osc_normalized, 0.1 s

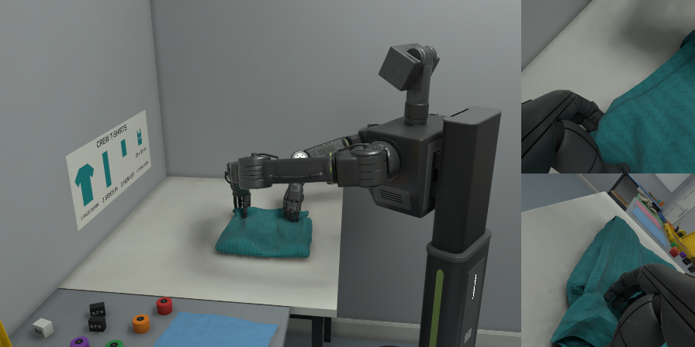R 452 39 15, -5 9 -99, -51 85 10, 56, tips 12 3 104, 18 72 105, 3 72 105, -11 69 102, -23 69 92. L 605 143 16, -10 13 -99, -62 77 16, 31, tips 12 -17 104, 17 -64 105, 3 -58 105, -10 -58 103, -24 -57 92. Base. Camera -593 1302 775, 65 -68 -34, -73 -69 -3

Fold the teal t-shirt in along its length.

[-0.002, 0.008, 0.002, 0.006, 0.000, 0.000, 0.05, 0.000, 0.000, 0.000, 0.000, 0.000, 0.000, 0.000, -0.007, -0.001, 0.000, -0.009, 0.000, 0.000, -0.016, 0.000, -0.004, 0.007, 0.001, 0.028, 0.017, 0.000, 0.39, 0.000, -0.007, 0.000, 0.000, 0.006, 0.000, 0.000, 0.008, 0.000, 0.000, 0.011, -0.003, 0.003, 0.012, 0.000, 0.000, 0.000, 0.000]
